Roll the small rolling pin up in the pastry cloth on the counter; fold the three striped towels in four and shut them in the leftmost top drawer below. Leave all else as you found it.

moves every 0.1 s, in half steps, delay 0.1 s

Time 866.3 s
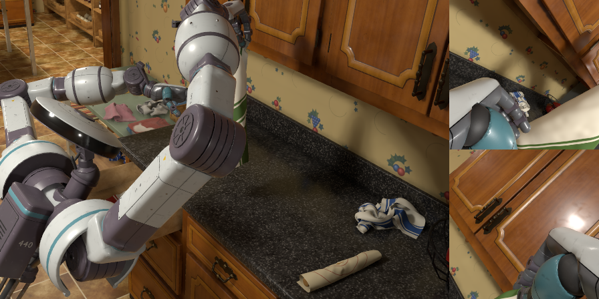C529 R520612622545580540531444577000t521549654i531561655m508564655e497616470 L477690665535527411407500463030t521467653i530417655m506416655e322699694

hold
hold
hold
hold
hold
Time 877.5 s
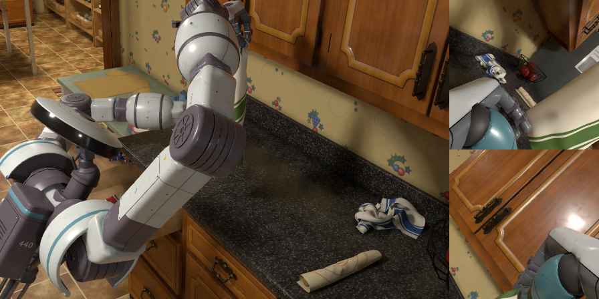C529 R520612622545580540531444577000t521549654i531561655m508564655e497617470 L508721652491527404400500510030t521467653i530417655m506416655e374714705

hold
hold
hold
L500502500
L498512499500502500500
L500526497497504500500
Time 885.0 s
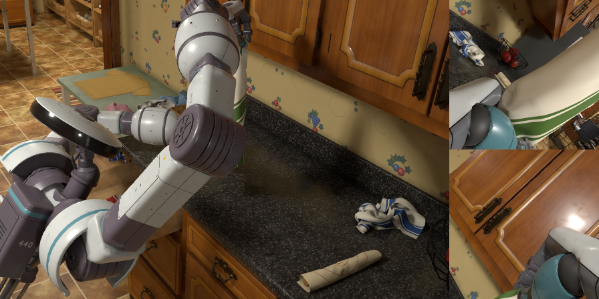C529 R520612622545580540531444577000t521549654i531561655m508564655e497616470 L505725632477517404403500524000t522452654i530435655m506438655e380724704

Lt504464484i498525489m501512494
hold
hold
L501500498i498524489
hold
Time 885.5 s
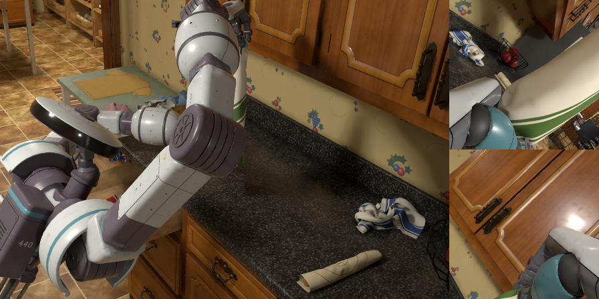C529 R520612622545580540531444577000t521549654i531561655m508564655e497616470 L505725632477517404403500524000t522451654i530437655m506440654e380724704

hold
hold
hold
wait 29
R506502489500500503500 L492488514507498498500
R511504481498500506500 L485478526512494497500
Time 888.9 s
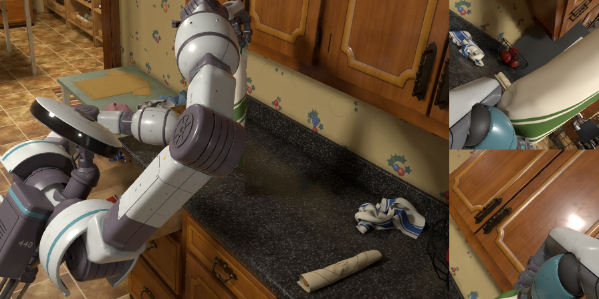C529 R520612622545580540531444577000t521549654i531561655m508564655e497616470 L505725632477517404403500524000t521451654i530437655m506440654e380724704

R516504472498500506500 L481470533515492496500
R516504472498502506500 L481472533515492496500
R516506472498502506500 L480468537516494495500
R516508475497502508500 L480468537516492495500
R517510473497500508500 L480466537518492493500e467476501
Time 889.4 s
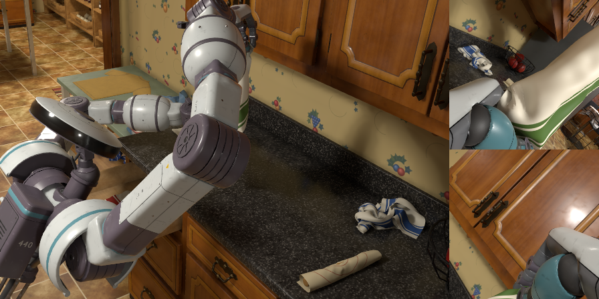C529 R524613615541583538535447577000t521549654i531562655m508564655e499619465 L501718641484531406402501517000t522451654i530437655m506440654e372717705

R517512470497500508500 L480464537519492494500
R518514469497502508500 L481462539519492494500
R518514469497502508500 L481458536519492494500
R515516469496502509500 L482458534520490493500
R514518471497502510500 L484456535522490494500
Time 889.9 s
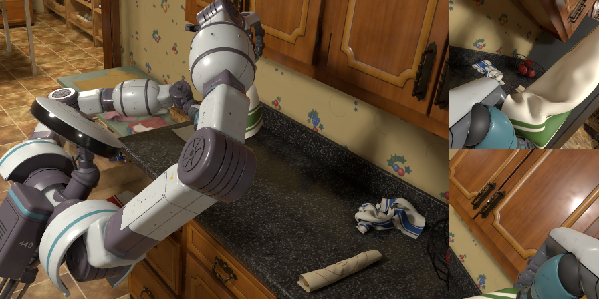C529 R528617609536586536539451578000t521549654i531562655m508564655e502624460 L497710650492545411401504511000t522451654i530437655m506440654e363710705

R514520471497502510500 L485454534522490494500
R514522471497502510500 L489452529522490494500
R517524470499502512500 L490450527525490493500
R514526471501502516500 L494448525526490495500e488472496
R515530469503502520500 L495444524528490496500
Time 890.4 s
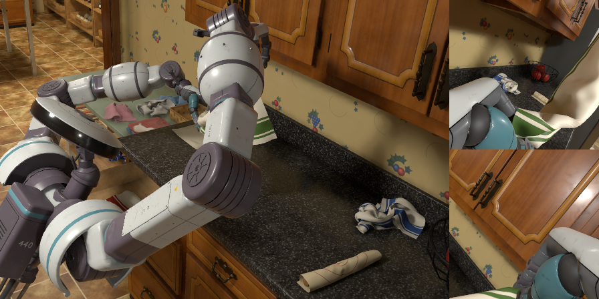C529 R532623600527590534545457578000t522549654i531562655m508564655e504629454 L493698659504564423400509502000t522451654i530437655m506440654e357701704

R517534467503500520500 L497444525530490497500
R518542466505500521500 L497440525531488498500
R518546466505502521500e525548466 L498438523531488498500
R515550466503502522500 L499434522532488497500
R514554468503502522500 L501434523532488497500
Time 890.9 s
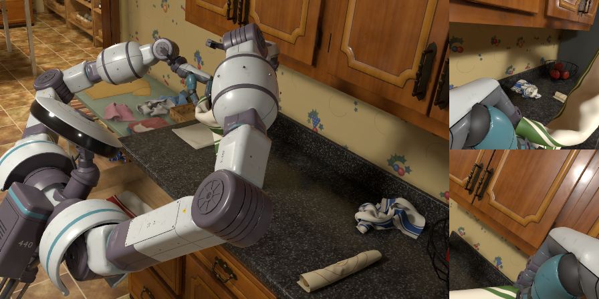C529 R535633592511592538553462576000t522549654i531562655m508564655e509638446 L493684666513581443401512495000t522451654i530436655m506440654e356691702

R513558470505502524500 L500434520532488497500
R510560470505502524500 L501436518532490497500e510458490
R507560473505502524500 L503436512532488497500e513458490
R507562478505502524500 L504438511532488497500e514456488
R503562482505500524500 L504436505532488497500e514450485
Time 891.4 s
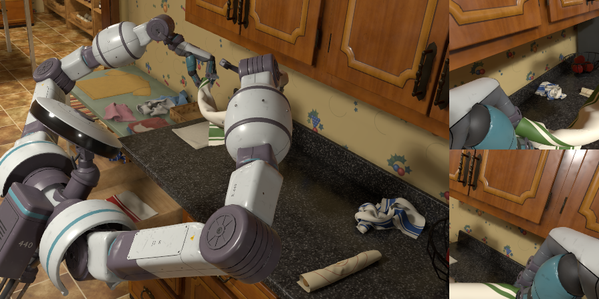C529 R536648585493590542561471573000t522549654i531562655m508564655e514651437 L493668672520593469402517488000t522451654i530436655m506440654e358679700

R499558484505500521500 L503444502530490497500e511456486
R497534490503502512500 L501464498520494497500e510470490
R498512499501502506500 L500488500
R498500503
hold
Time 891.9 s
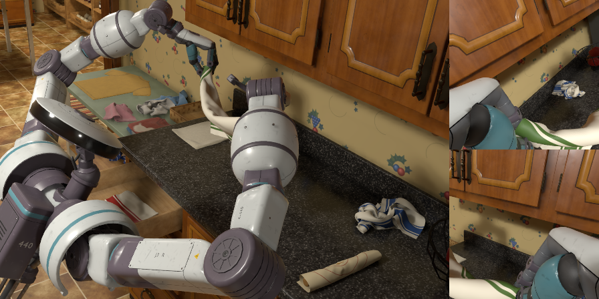C529 R536658582483588545565476572000t522549654i531562655m508564655e516660432 L494658673523596487403522486000t522451654i530436655m506441654e360671697

hold
hold
L501498496
R501500498 L502500497
hold
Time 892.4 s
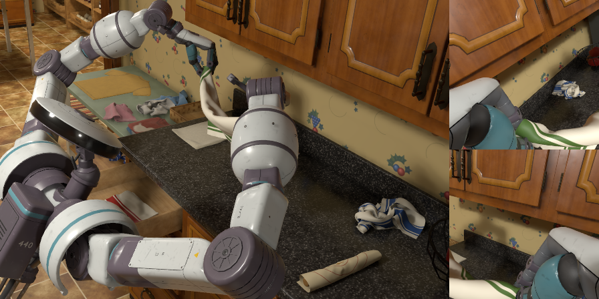C529 R536658582483588545565476572000t522549654i531562655m508564655e516660432 L494658673523596487403522486000t522451654i530436655m506441654e360671697

hold
hold
hold
hold
hold
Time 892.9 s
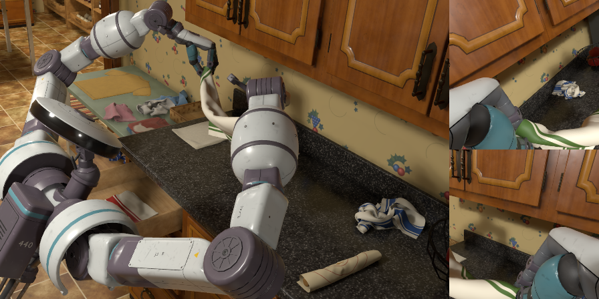C529 R536658582483588545565476572000t522549654i531562655m508564655e516660432 L494658673523596487403522486000t522451654i530436655m506441654e360671697

hold
R494526498507502510500 L501476498507498500500
R487554498513502520500 L505454496516494499500
R481570499515504524500 L510438490520494497500
R476570502517504525500 L514440485520494497500
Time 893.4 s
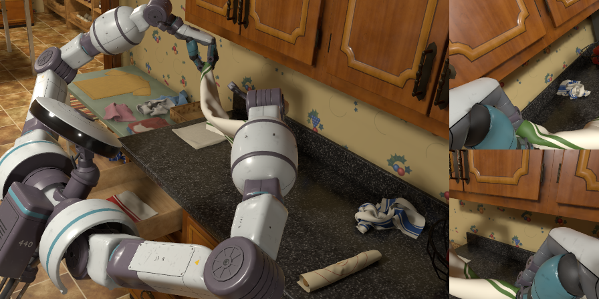C529 R534663582477585548568478570000t522549654i531562655m508564655e517665430 L494654674524597491404523485000t522451654i530436655m506441654e361668696

R470572510517504525500 L512442487520496497500e525462483
R467572518515504524500 L510444490520494497500e525464483
R465572521515504523500 L511446488520494497500
R463570523515504524500 L512446484518494496500
R463568523516504522500 L513450480518496496500
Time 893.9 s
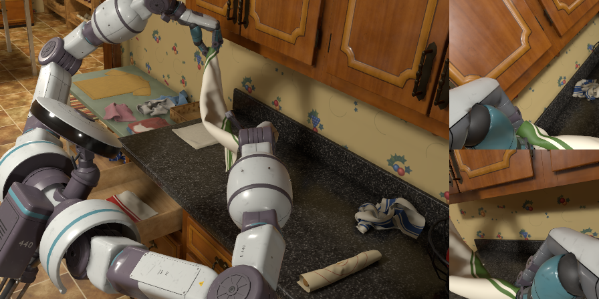C529 R525682586462569561575484564000t522548654i531562655m508564655e518676424 L498638671527596511405528485000t522451654i530436655m506441653e367657691

R465564527516504522500 L513452482520496497500
R466560529515504524500 L512458484520496497500
R469556532513504522500e514514511 L512462484518496496500e519472481
R472550531513504520500 L511466486515496496500
R476546532514504518500 L511468486514496498500
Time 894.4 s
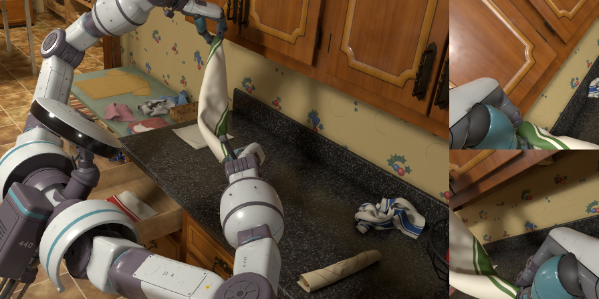C529 R515697594452552571579492560000t522548654i531562655m508564655e520681424 L501626667529592526407533487000t522451654i530436655m506441653e372648686

R479540535513502517500 L508470486512498497500
R480538537513500517500 L505472484510500497500
R485536541511500516500 L504476485507500498500
R488536543511500516500 L504478485507500498500
R489532544512500514500e541532545 L505478484507500498500
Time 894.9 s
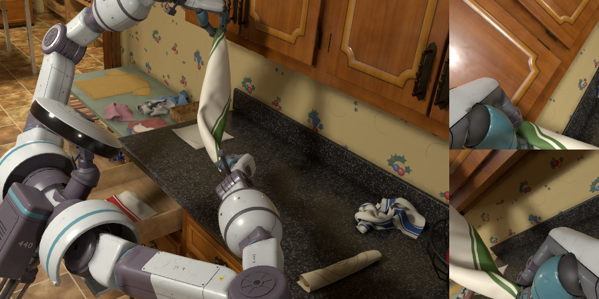C529 R510706603447539575581496559000t522548654i531562655m508564655e527683432 L503620664530589534407536488000t522451654i530436655m506441653e374642682

R490528547510500513500 L503480482507500498500
R490524547510500513500 L503482482507500498500
R493524547509500514500 L502484484507500498500e508494493
R496522546510502513500 L501484486507500498500
R496520546509502512500 L501486486507500498500
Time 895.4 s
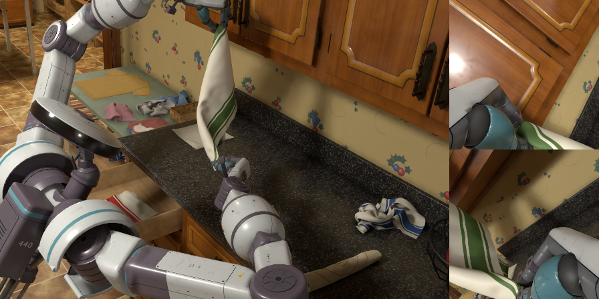C529 R507713616442524578580502559000t522548654i531561655m508564655e538693445 L504614659532586540408539491000t522451654i530436655m506441653e376639679

R494520545509500512500 L499488484507500498500
R494516545509500512500e528566550 L499490484506500499500
R497516545509500512500e526570546 L499490484506500499500
R499514542508502509500 L501490486504500498500
R500512527505502506500 L502496491
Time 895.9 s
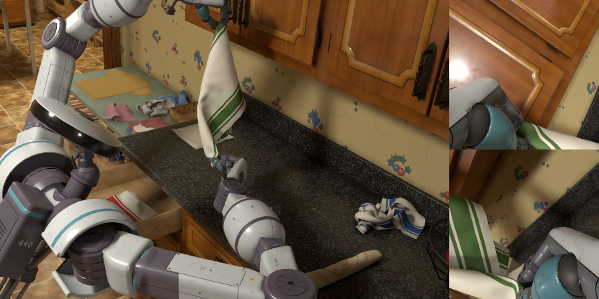C529 R506717628440513579580505560000t522548654i531561655m508564655e545707458 L504611656533583545409540493000t522451654i530436655m506441653e376636677

R499502512
hold
hold
hold
hold
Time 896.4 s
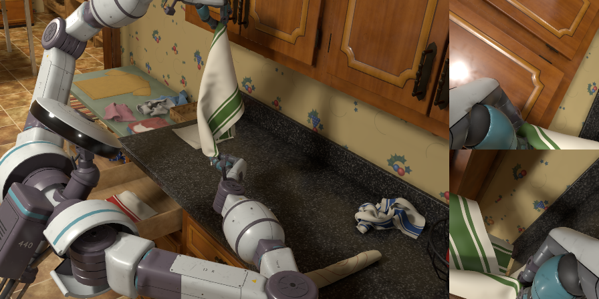C529 R506717630441511580581506559000t522548654i531561655m508564655e547712462 L504611655534583545409541493000t522451654i530436655m506441653e376636676

hold
R500502503 L500500503
hold
L499500502
hold
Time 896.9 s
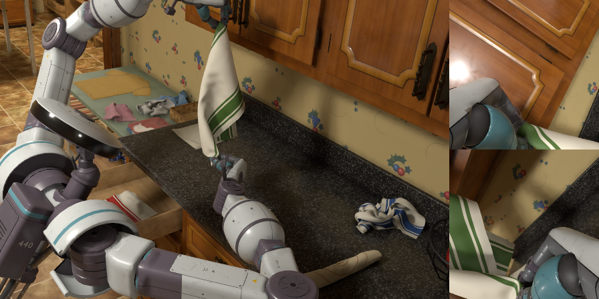C529 R506718631441511580581506559000t522548654i531561655m508564655e547712463 L504611655534583545409541493000t522451654i530436655m506441653e376636677

hold
hold
hold
hold
hold
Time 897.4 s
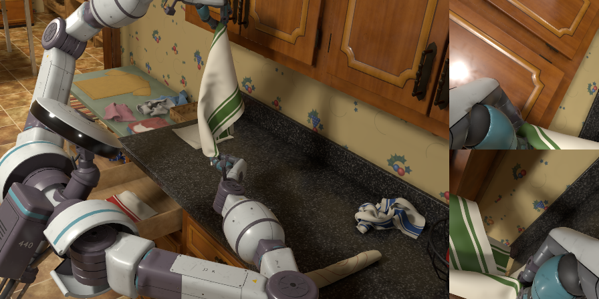C529 R506718631441511580581506559000t522548654i531561655m508564655e547712463 L504611655534583545409541493000t522451654i530436655m506441653e376636677

hold
Rt504536484i498478490
Rt502523490i498489495m498496496
Rt501500497i499509500m498510499
Rt500486499i500520500m498512498
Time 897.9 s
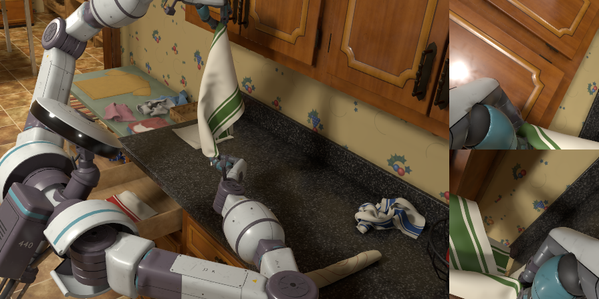C529 R506718631441511580581506559000t521548654i529562655m507565655e547712463 L504611655534583545409541493000t522451654i530436655m506441653e376636677

Rt501483500i501521500m499516500
Rt501484501i501517500m499513501
Rt500494500i500506500m500508501
hold
Rt500501500i500498500
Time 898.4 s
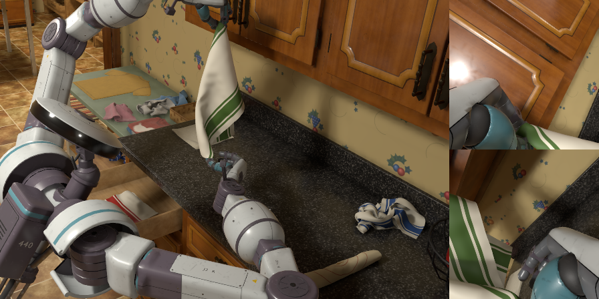C529 R506718631441511580581506559032t521532653i530585655m506583654e547712463 L504611655534583545409541493000t522451654i530436655m506441653e376636677

hold
hold
hold
hold
hold
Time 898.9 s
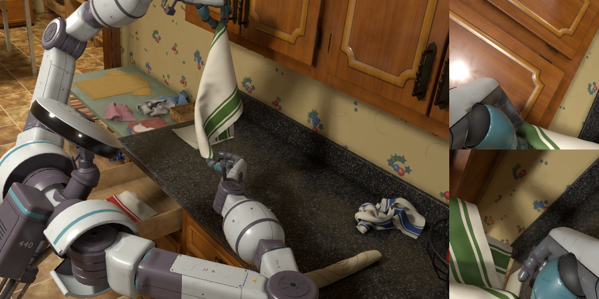C529 R506718631441511580581506559030t521533653i530583655m506584654e547712463 L504611655534583545409541493000t522451654i530436655m506441653e376636677

R498498499
hold
hold
hold
hold
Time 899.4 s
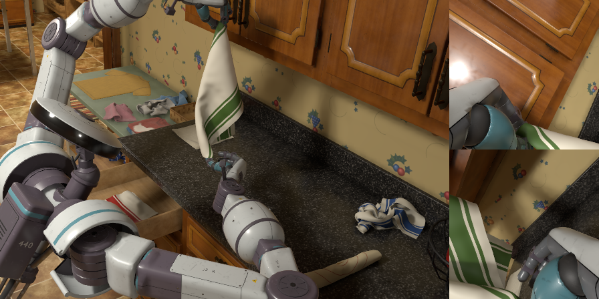C529 R505718630441511580581506559030t521533653i530583655m506584654e547712462 L504611655534583545409541493000t522451654i530436655m506441653e376636677

R511506488 L499500502500506500500
R521510475 L499500502500510500500
R529512467 L499500502500512500500
R529510464 L500500500500514500500
R531510465 L499500502500516500500
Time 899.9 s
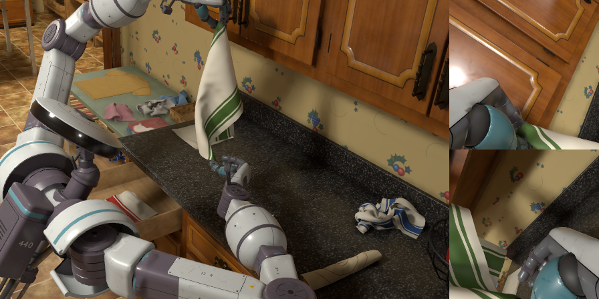C529 R510719626441511580581506559030t521533653i530583655m506584654e545713457 L504611655537583543409541499000t522451654i530436655m506441653e376637678

R530506470 L499500502500518500500
R529502474 L499500502500520500500
R529500477 L498500499498524499500e502528521
R530498480 L500502497498526499500
R531496481 L501502496500526497500
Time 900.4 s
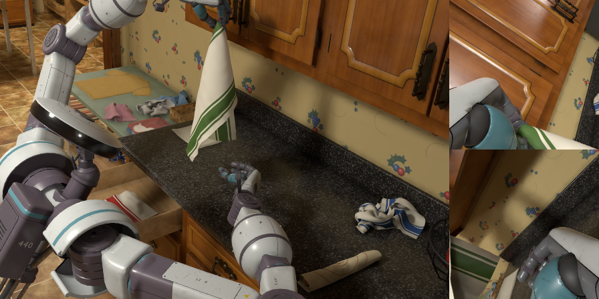C529 R516720619441511580581506559030t521533653i530583655m506584654e541712447 L504611655543583537410541513000t522451654i530436655m506441653e375642682

R529496484 L503500492498524499500
R528492486 L504500488498524499500
R528492489e493490490 L505500486498524499500
R525488493e496490489 L504502488498524499500
R521488498e498488496 L504500488498522499500
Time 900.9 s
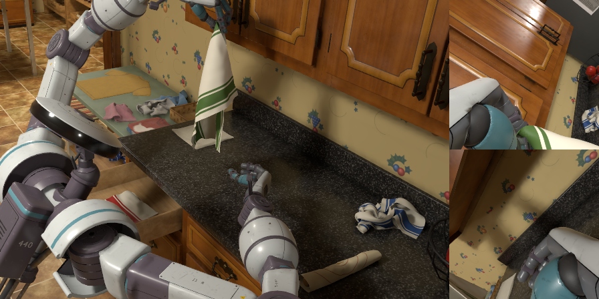C529 R525719615441511580581506559030t521533653i530583655m506584654e538709442 L505611652552582525416543534000t522451654i530436655m506441653e376648686

R519486501e500484497 L504502488498520499500
R515482504 L504498485498518499500
R512488504 L504500488498516499500
R508490503
L501500498
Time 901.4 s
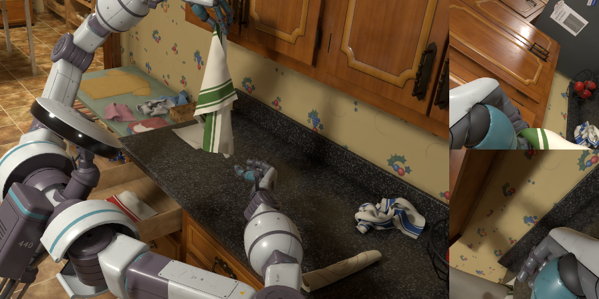C529 R529715615441511580581506559030t521533653i530583655m506584654e538705443 L506610648556581515423544547000t522451654i530436655m506441653e379652688

hold
R498500499
hold
hold
hold
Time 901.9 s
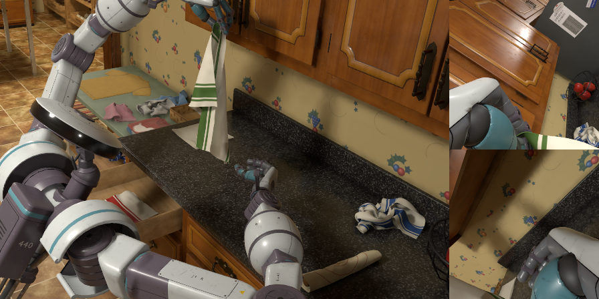C529 R529715615441511580581506559030t521533653i530583655m506584654e538705443 L506610648556581515423544547000t522451654i530436655m506441653e379652688

L498500499
hold
hold
hold
hold
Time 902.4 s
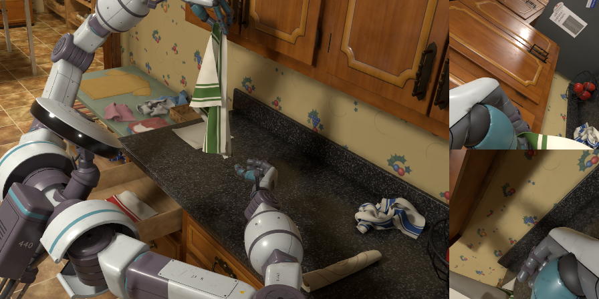C529 R529715615441511580581506559030t521533653i530583655m506584654e538705443 L506611648556581515423544547000t522451654i530436655m506441653e379652688

hold
hold
hold
hold
hold
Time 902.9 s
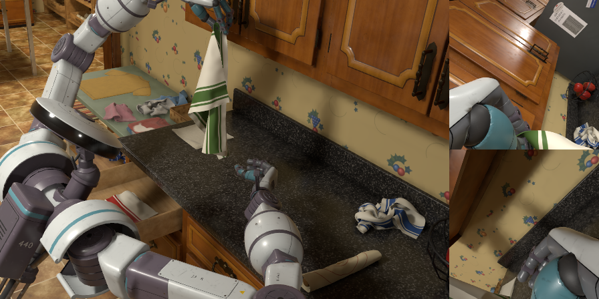C529 R529715615441511580581506559030t521533653i530583655m506584654e538705443 L506611648556581515423544547000t522451654i530436655m506441653e379652688

hold
hold
hold
hold
hold
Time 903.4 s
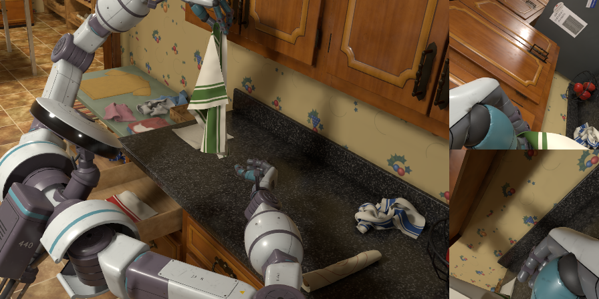C529 R529715615441511580581506559030t521533653i530583655m506584654e538705443 L506611648556581515423544547000t522451654i530436655m506441653e379652688

hold
hold
hold
hold
hold
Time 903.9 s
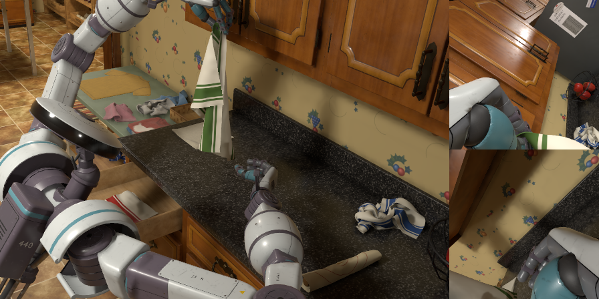C529 R529715615441511580581506559030t521533653i530583655m506584654e538705443 L506611648556581515423544547000t522451654i530436655m506441653e379652688

hold
hold
hold
hold
hold
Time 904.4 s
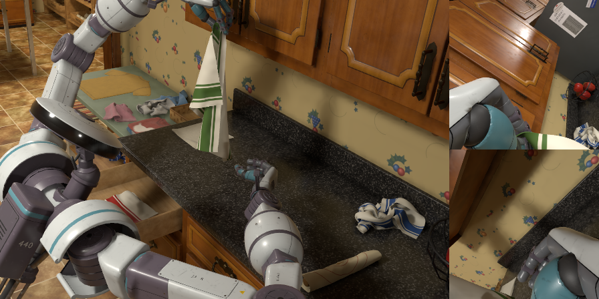C529 R529715615441511580581506559030t521533653i530583655m506584654e538705443 L506611648556581515423544547000t522451654i530436655m506441653e379652688

hold
hold
hold
hold
hold
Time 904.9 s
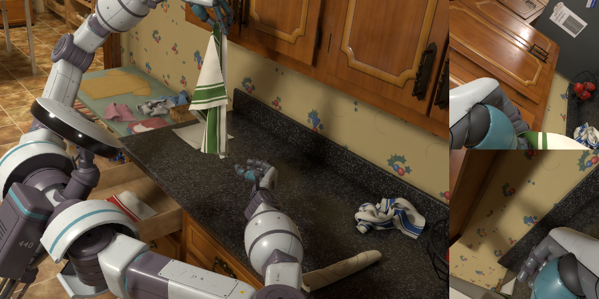C529 R529715615441511580581506559030t521533653i530583655m506584654e538705443 L506611648556581515423544547000t522451654i530436655m506441653e379652688

hold
hold
hold
hold
hold
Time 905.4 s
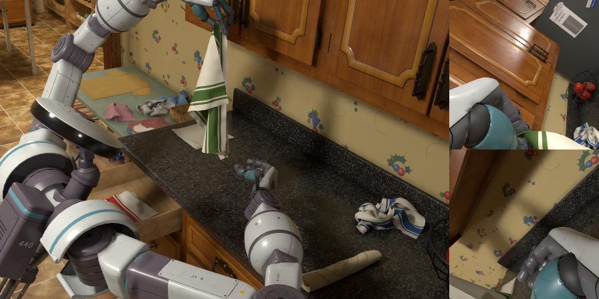C529 R529715615441511580581506559030t521533653i530583655m506584654e538705443 L506611648556581515423544547000t522451654i530436655m506441653e379652688

hold
hold
hold
hold
hold
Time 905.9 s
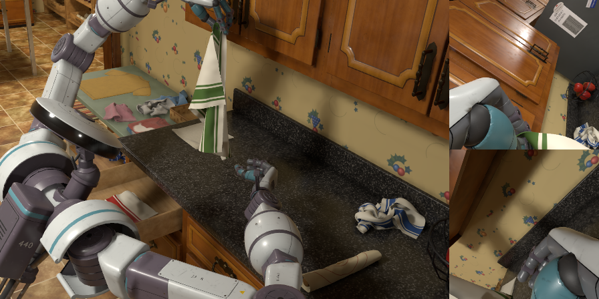C529 R529715615441511580581506559030t521533653i530583655m506584654e538705443 L506611648556581515423544547000t522451654i530436655m506441653e379652688

hold
hold
hold
hold
hold
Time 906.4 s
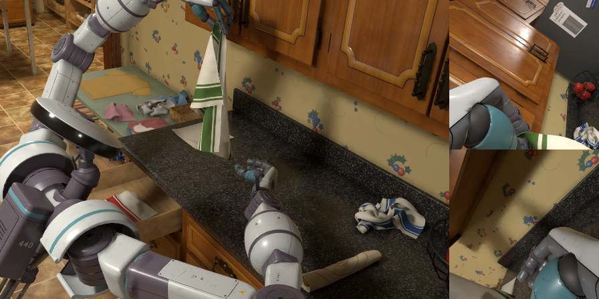C529 R529715615441511580581506559030t521533653i530583655m506584654e538705443 L506611648556581515423544547000t522451654i530436655m506441653e379652688

hold
hold
hold
hold
hold
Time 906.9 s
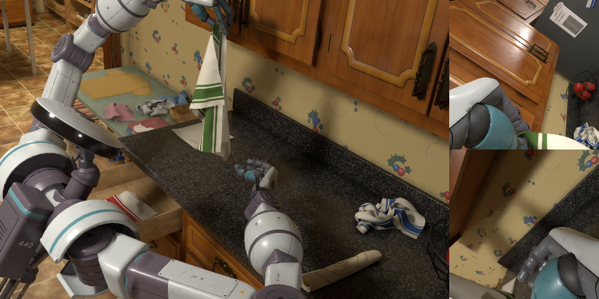C529 R529715615441511580581506559030t521533653i530583655m506584654e538705443 L506611648556581515423544547000t522451654i530436655m506441653e379652688

hold
hold
hold
hold
hold
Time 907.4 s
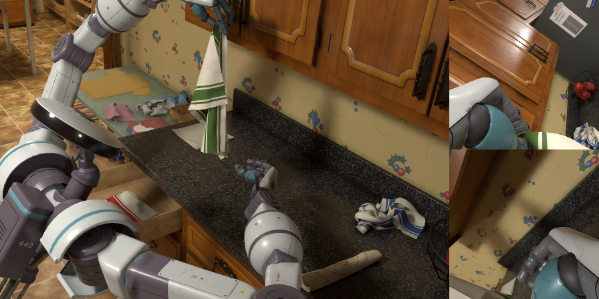C529 R529715615441511580581506559030t521533653i530583655m506584654e538705443 L506611648556581515423544547000t522451654i530436655m506441653e379652688

hold
hold
hold
hold
hold
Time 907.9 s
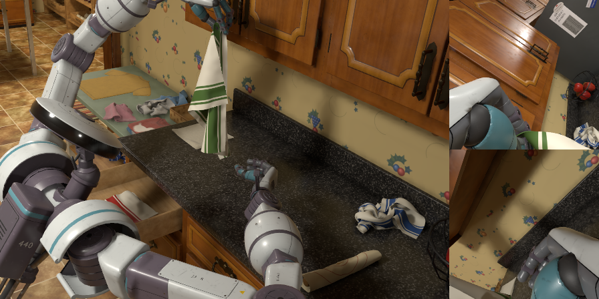C529 R529715615441511580581506559030t521533653i530583655m506584654e538705443 L506611648556581515423544547000t522451654i530436655m506441653e379652688

hold
hold
hold
hold
hold
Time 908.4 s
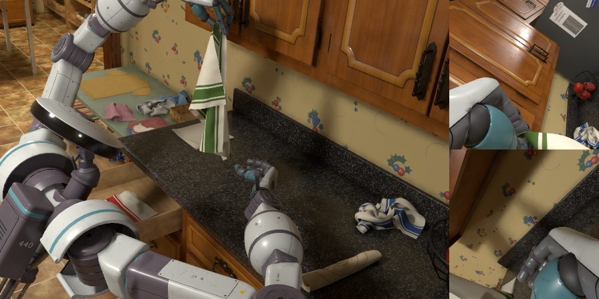C529 R529715615441511580581506559030t521533653i530583655m506584654e538705443 L506611648556581515423544547000t522451654i530436655m506441653e379652688

hold
hold
hold
hold
hold
